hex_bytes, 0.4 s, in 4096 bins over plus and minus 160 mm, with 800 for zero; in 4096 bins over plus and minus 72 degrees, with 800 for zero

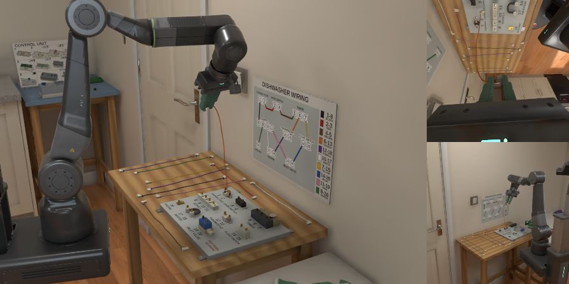R -25 385 1401, -30 85 44, -82 0 -57, 17. Base. Camera 723, 0 34 94, 100 1 0

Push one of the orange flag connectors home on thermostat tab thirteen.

4A0942A497E47847DBFFF800800800
